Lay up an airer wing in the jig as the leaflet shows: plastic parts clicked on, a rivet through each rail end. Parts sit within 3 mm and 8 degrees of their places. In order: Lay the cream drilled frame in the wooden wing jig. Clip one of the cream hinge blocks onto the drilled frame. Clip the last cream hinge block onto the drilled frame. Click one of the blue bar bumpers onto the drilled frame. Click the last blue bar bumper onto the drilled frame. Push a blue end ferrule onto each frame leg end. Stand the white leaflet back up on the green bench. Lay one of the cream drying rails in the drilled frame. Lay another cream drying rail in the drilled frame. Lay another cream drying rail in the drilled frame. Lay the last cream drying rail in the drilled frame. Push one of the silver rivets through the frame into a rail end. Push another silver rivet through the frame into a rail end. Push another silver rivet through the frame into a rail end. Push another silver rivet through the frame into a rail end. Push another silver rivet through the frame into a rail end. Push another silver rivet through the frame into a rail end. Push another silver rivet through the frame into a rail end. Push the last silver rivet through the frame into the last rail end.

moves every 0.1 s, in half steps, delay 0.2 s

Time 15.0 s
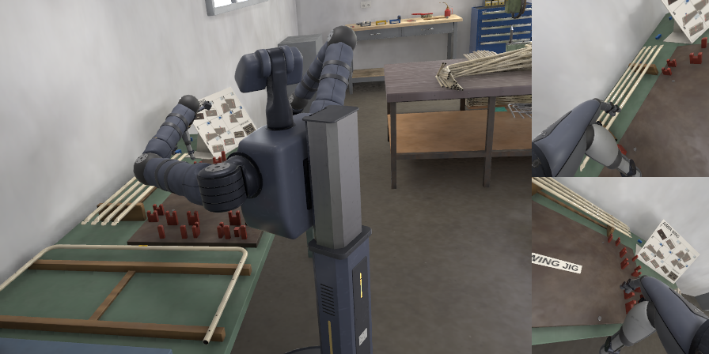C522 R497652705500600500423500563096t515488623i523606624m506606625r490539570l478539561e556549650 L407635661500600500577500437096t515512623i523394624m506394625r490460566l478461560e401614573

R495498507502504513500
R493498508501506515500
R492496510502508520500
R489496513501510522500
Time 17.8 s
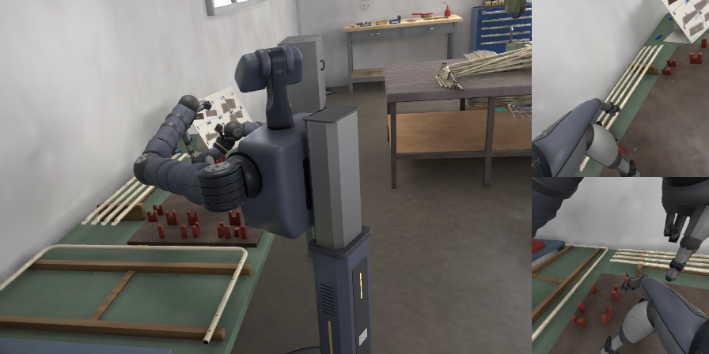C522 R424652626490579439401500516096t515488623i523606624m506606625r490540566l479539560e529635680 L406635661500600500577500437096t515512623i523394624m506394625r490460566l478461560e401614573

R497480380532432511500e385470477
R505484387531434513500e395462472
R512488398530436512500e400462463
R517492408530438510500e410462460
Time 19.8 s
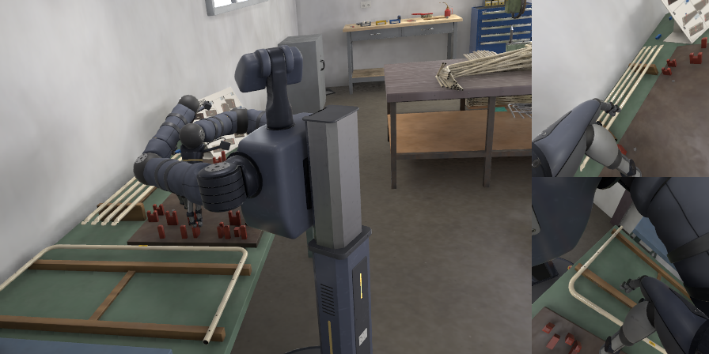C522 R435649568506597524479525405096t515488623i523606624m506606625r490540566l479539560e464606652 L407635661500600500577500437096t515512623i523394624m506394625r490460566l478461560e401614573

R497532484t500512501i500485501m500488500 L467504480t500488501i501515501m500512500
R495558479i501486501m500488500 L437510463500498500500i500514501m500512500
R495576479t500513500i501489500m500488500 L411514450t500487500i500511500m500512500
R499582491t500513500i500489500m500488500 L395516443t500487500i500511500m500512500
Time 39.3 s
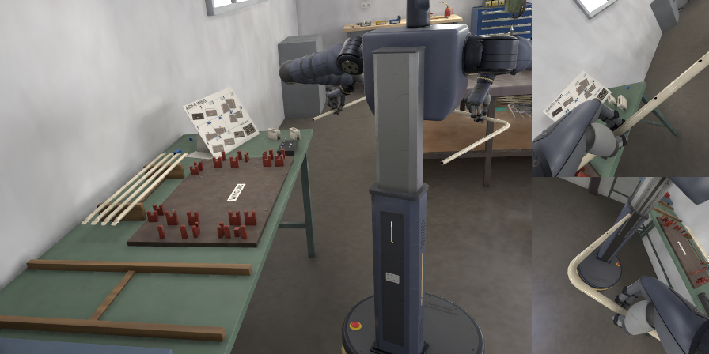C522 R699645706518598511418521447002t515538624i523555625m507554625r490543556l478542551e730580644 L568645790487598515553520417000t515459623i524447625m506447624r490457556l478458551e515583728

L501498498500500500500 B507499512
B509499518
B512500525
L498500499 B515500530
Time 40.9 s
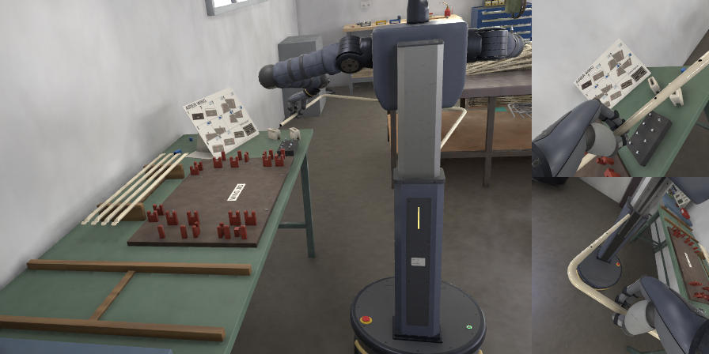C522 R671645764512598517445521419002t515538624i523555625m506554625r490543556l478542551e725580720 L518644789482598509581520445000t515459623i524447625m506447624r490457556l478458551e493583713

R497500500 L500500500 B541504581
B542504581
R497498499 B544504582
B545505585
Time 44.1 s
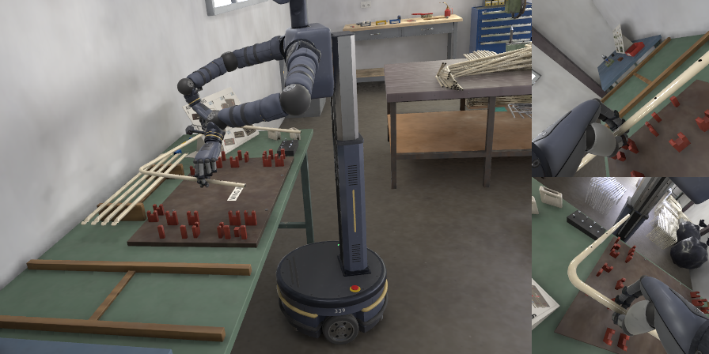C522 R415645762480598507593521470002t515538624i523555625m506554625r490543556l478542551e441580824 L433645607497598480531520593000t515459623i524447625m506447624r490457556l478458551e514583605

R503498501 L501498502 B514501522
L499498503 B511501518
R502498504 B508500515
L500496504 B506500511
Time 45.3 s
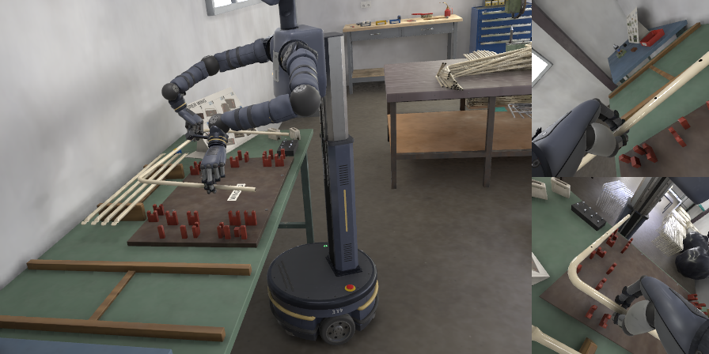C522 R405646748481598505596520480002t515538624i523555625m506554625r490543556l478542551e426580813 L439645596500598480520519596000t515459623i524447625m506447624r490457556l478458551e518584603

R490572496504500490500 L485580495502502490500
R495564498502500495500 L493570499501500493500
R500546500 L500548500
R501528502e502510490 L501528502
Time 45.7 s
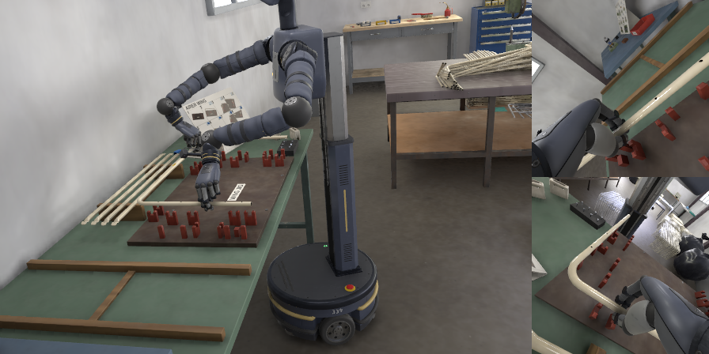C522 R402660747490599509597511479002t515538624i523555625m506554625r490543556l478542551e426588804 L434661595508598484523514596000t515459623i524447625m506447624r490457556l478458551e512593606

R501512502e498500494 L501512502498502501500
hold
hold
hold
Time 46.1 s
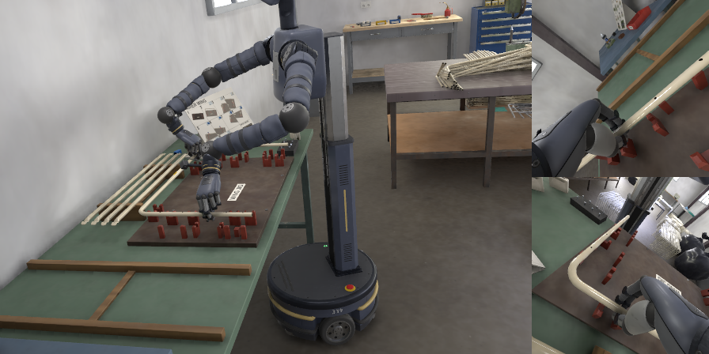C522 R402667747491599509597511479002t515538624i523555625m506554625r490543556l478542551e427592801 L434668595510598484523514596000t515459623i524448625m506447624r490457556l478458551e510597608

hold
hold
Rt500511497i499492497 L502498499
hold
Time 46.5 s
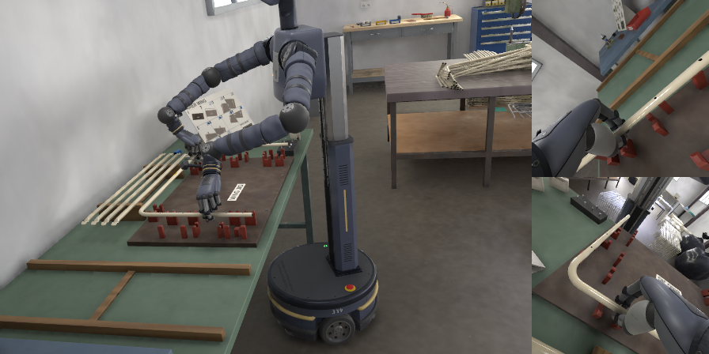C522 R402667747491599509597511479002t515538624i523555625m506554625r490543556l478542551e427591801 L434668595510598484523514596000t515459623i524448625m506447624r490457556l478458551e510597608

hold
R500498500
hold
hold
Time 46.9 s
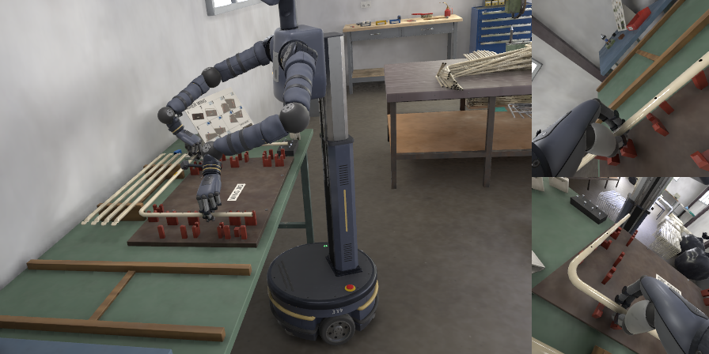C522 R402667747491599509597511479002t515538624i524555625m506554625r490543556l478542551e427591801 L435668595510598484523514596000t515459623i524448625m506447624r490457556l478458551e510597608

R500504500 L500504500
R500510500 L500510500
R500520500 L500520500
R500526500 L498526501
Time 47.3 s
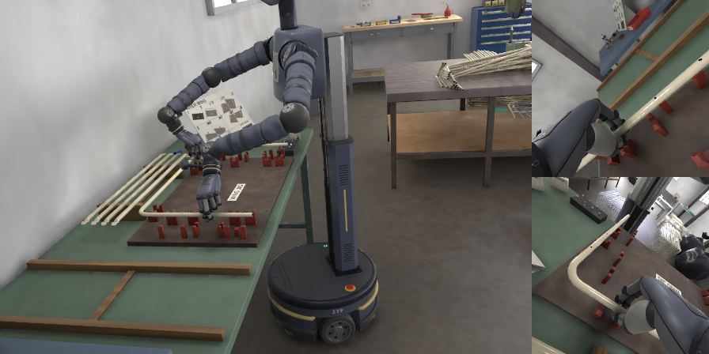C522 R402668747491599509597511479002t515538624i524555625m506554625r490543556l478542551e427592801 L434669595510598483523514596000t515459623i524448625m506447624r490457556l478458551e510598608

R501528502 L498528501
R500524500 L500524500
R500522500 L500522500
R503520501 L501520502
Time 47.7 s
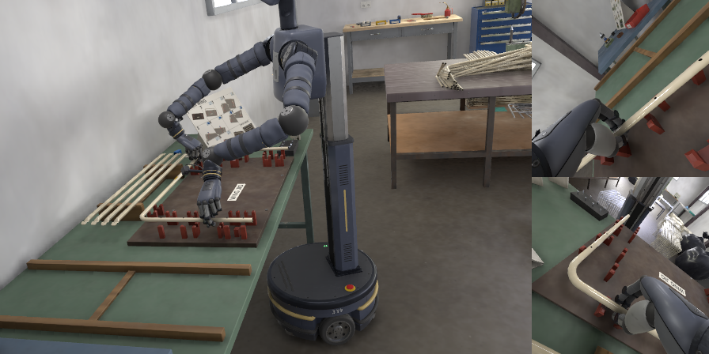C522 R401673747491599509597511479002t515538624i524555625m506554625r490543556l478542551e428594799 L434674595510598484523514596000t515459623i524448625m506447624r490457556l478458551e509600609

R503514501 L503514501
R500508500 L502508499
R500504500 L500504500
hold
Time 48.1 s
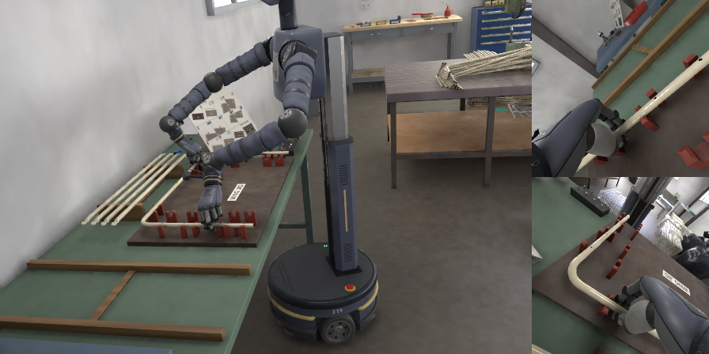C522 R402677747491599509597511479002t515538624i524555625m506554625r490543556l478542551e429597797 L434678595510598483523514596000t515459623i524448625m506447624r490457556l478458551e508602611

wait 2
Rt501506498i499496498m500499499 Lt500495499i499504499
Rt501500500i500499500m500499500 Lt500501500i500501500m500501500
Rt500498500i500501500m500502500 Lt500501500i500499500m500498500
Rt500497500i500503500m500503500 Lt500502500i500498500m500497500
Rt499497500i500504500m500504500 Lt500503500i500496500m500495500
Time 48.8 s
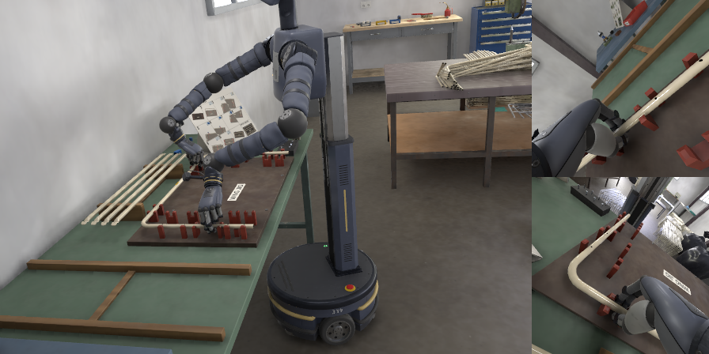C522 R402678747491599509597511479004t515537624i524556625m506555625r490543556l478542551e429597797 L434679595510598483523514596000t515461624i524447625m506447624r490457556l478458551e508603611

Rt500493500i500508500m500508500r500499502l500499501 Lt500508500i500490500m500491501r500501502l500501501
Rt500491500i500510500m500510500r500496503l501497503 Lt500512500i500487500m500488501r500502506l501502505
Rt500492500r500499505l500498505 Lr500501504l500501503
Rt500495500i499504500m500505500r500499504l500499503 Lm500494500r500501503l501502506
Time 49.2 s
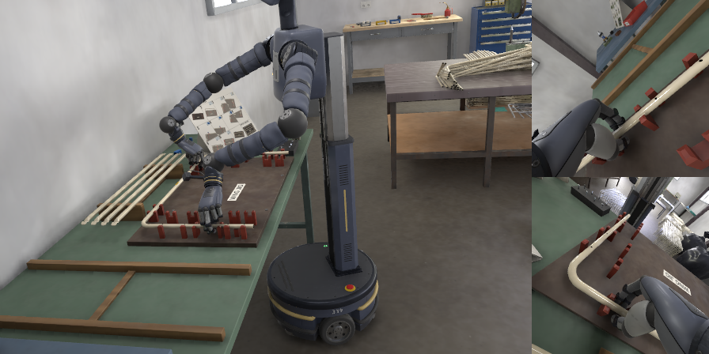C522 R402678747491599509597511479015t515532624i524562625m506561625r490542557l478541552e429597797 L434679595510598483523514596012t515466624i524440625m506440625r490458557l478458551e508603611

Rr500501505l500500502 Lr500501505
Rl500501503
Rr500500503 Lr500500504l500500502
Rr500500502
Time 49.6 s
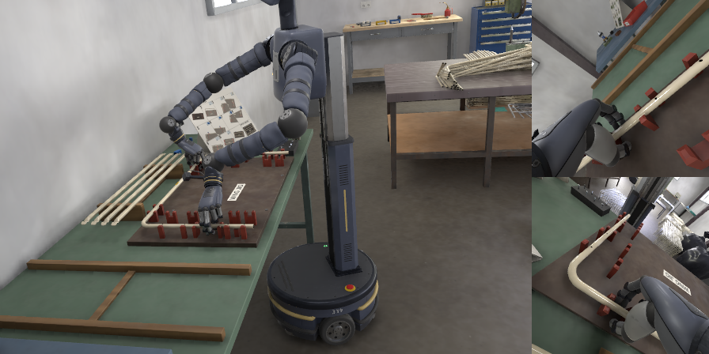C522 R402678747491599509597511479028t515526624i523568625m506568625r490541563l478539556e429597797 L434679595510598483523514596027t515474624i524432625m506432625r490460563l479461558e508603611

Rl501500501
Rr500499501
Rr500499501
R500496500l500499501 L501494502e498490496
R502486499 L499486503
R504468498 L497466503
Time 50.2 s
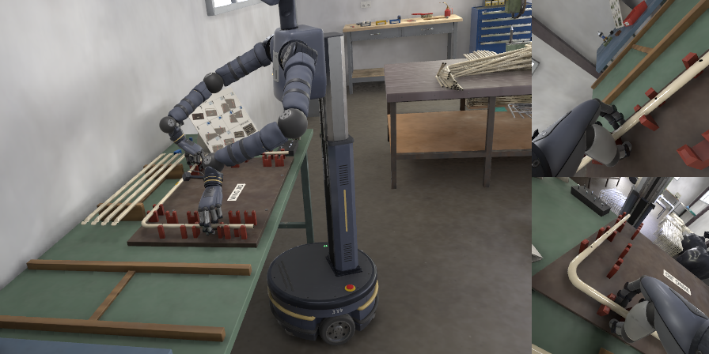C522 R402678747491599509597511479028t515525624i523568625m506568625r490540566l479540559e429597797 L434679595510598483523514596028t515474624i524432625m506432625r490460566l478461559e508603611

R503444497 L495442509501500502500
R506424493497506499500e486458529 L497418508
R511412489491518499500 L498404505
R512418482484532498500 L498408501
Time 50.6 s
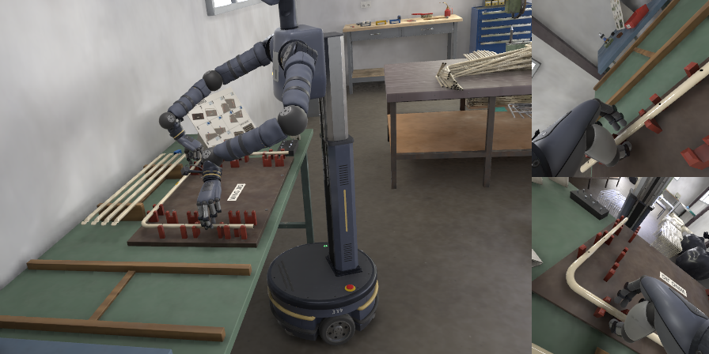C522 R402671746490599509597511479028t515525624i523568625m506568625r490540566l478539559e428594800 L434672596509598484523514596028t515474624i524432625m506432625r490460566l478461559e509599609

R514438477477544497500 L501430502
R516458476475550497500 L501458502
R517466473473552498500 L498484501
R519468473471552497500 L499496498
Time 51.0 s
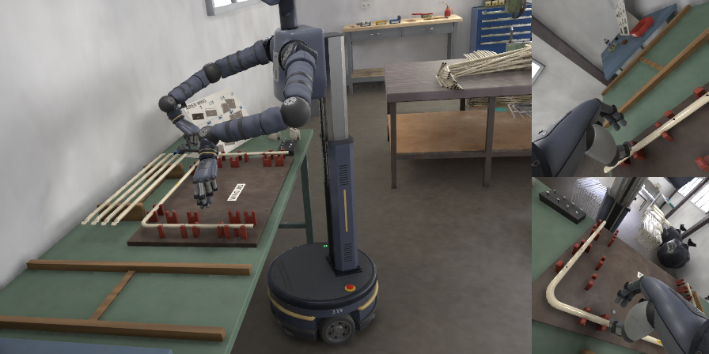C522 R405655742492600500591507458028t515525624i523568625m506568625r490540566l478539559e427588811 L433654596509598484523514596028t515474624i524432625m506432625r490460566l478461559e511592606

R519470473471552497500e529510566
R520472475473552498500e530504563
R520470475473552498500e531502561
R517470478471552499500
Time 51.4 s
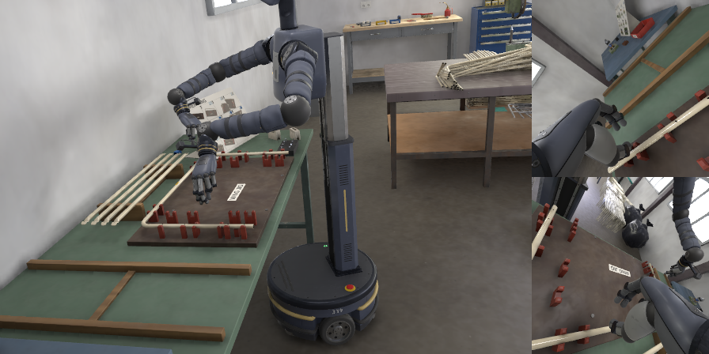C522 R408648736491598484568494427028t515525624i523568625m506568625r490540566l478539559e433590826 L433652596509598484523514596028t515474624i524432625m506432625r490460566l478461559e511591605

R515468483471552499500
R512468493473552498500
R509466501473552498500
R506464508473550498500
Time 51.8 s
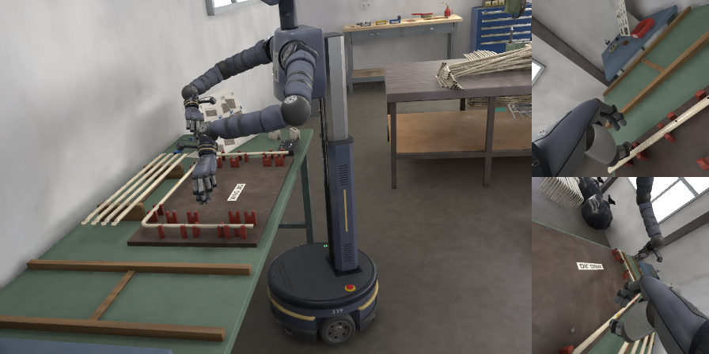C522 R412641730482594470536478409028t515525624i523568625m506568625r490540566l478539559e439590838 L433652596509598484523514596028t515474624i524432625m506432625r490460566l478461559e511591605

R506462515473546498500e550526542
R502462521475544497500e565560538
R497458534475548497500
R489454548473552498500
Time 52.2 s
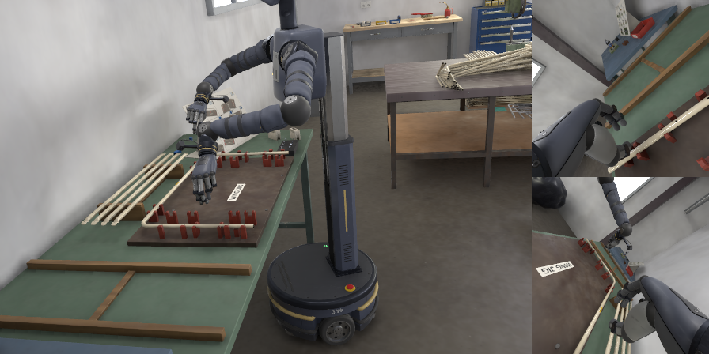C522 R413633731471587461502460409028t515525624i523568625m506568625r490540566l478539559e448591848 L433652596509598484523514596028t515474624i524432625m506432625r490460566l478461559e511591605

R484450561473554498500
R478448572473554498500
R472444585474554500500
R468444595476552499500
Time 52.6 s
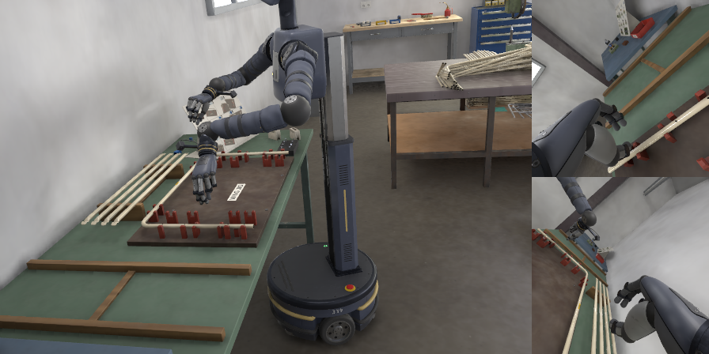C522 R410621743456579458466442426028t515525624i523568625m506568625r490540566l478539559e470607856 L433652596509598484523514596028t515474624i524432625m506432625r490460566l478461559e511591605

R466444601478548498500
R468450595480542498500
R475464571487532499500
R483480544491520499500
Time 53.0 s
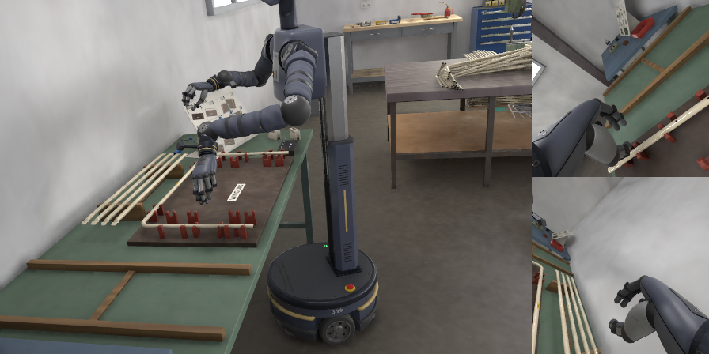C522 R403608763442572462444431454028t515525624i523568625m506568625r490540566l478539559e484607862 L433652596509598484523514596028t515474624i524432625m506432625r490460566l478461559e511591605

R489492522496510500500
hold
hold
hold
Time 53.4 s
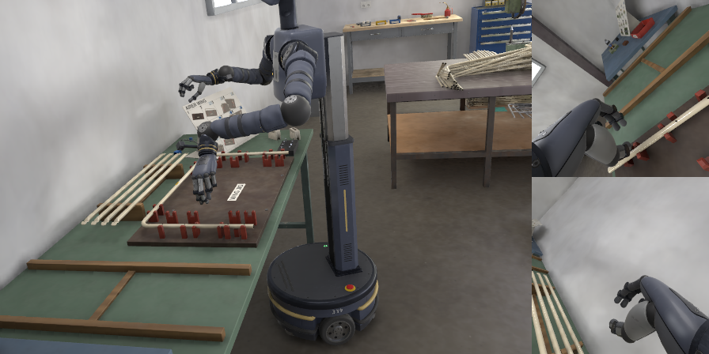C522 R400604771438570465439429466028t515525624i523568625m506568625r490540566l478539559e487607863 L433652596509598484523514596028t515474624i524432625m506432625r490460566l478461559e511591605

B500500499
B500500495
B500500487
B501500476
R501500502 L499498503 B501500467
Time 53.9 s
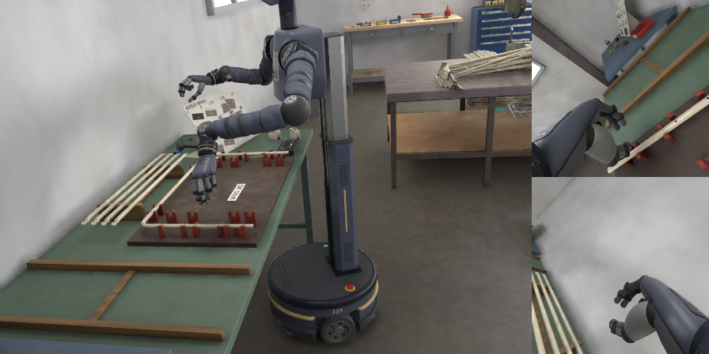C522 R400605772438571466438429466028t515525624i523568625m506568625r490540566l478539559e487608863 L433652597509598484524514596028t515474624i524432625m506432625r490460566l478461559e511591605

R500500504 L497498503 B501500459
L497500504 B501500451
B501500443
B501500437
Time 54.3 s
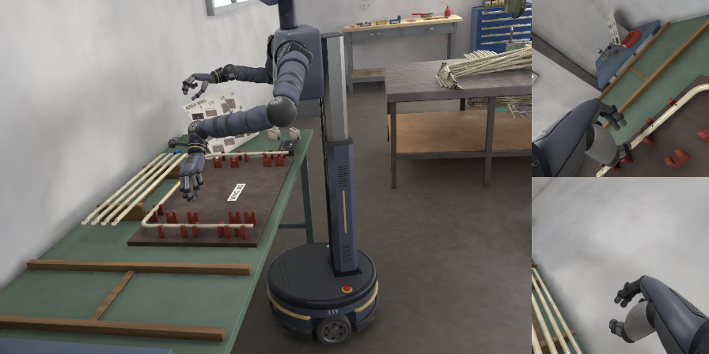C522 R404604786435571472435429473028t515525624i523568625m506568625r490540566l478539559e503607867 L417652608507598483534514593028t515474624i524432625m506432625r490460566l478461559e493591609

R501500502 L499498503 B501500431
B501500426
R501500502 B502500422
L500500500 B502500420
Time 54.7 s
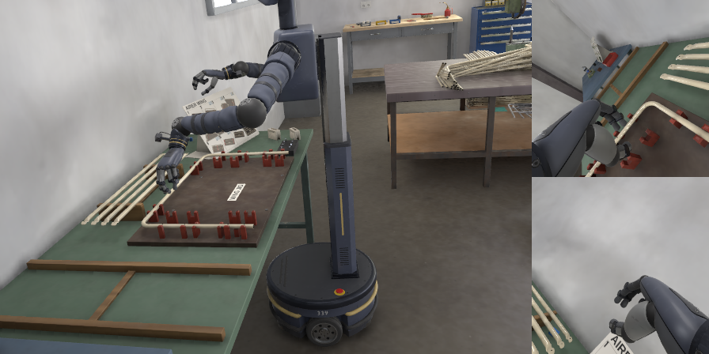C522 R413604806431571484431429484028t515525624i523568625m506568625r490540566l478539559e521607870 L396652629504598482549514586028t515474624i524432625m506432625r490460566l478461559e474591616

B502500418
B501500416
B502500416
L502498501 B502500418
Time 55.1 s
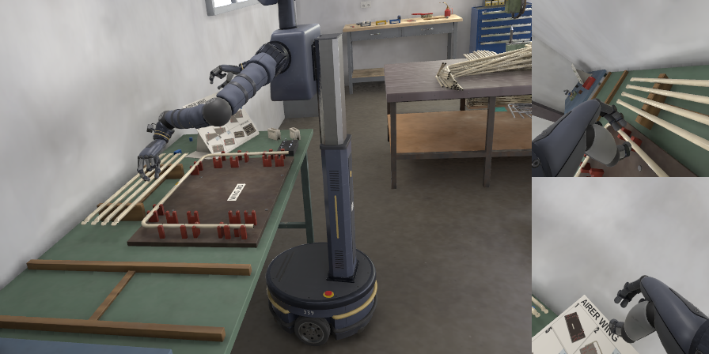C522 R433605835429571502429429503028t515525624i523568625m506568625r490540566l478539559e559607867 L370652669499598482570514570028t515474624i524432625m506432625r490460566l478461559e438592639

B502500421
B501500424
B501500428
B501500433
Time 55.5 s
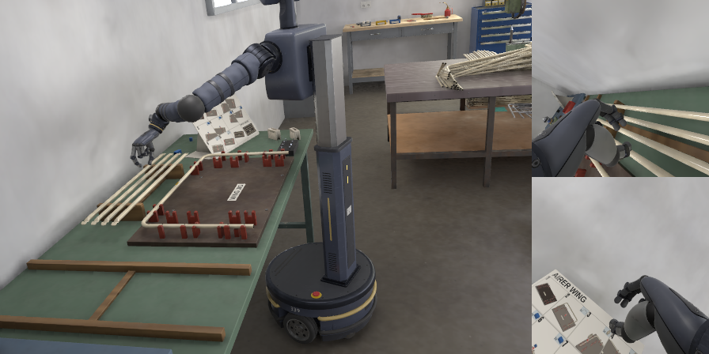C522 R455605854431571517432429517028t515525624i523568625m506568625r490540566l478539559e581607860 L358652705495598482583514554028t515474624i524432625m506432625r490460566l478461559e421592657

L501500498 B502500440
B502500447
R498500500 B501500455
L500500498 B500500463
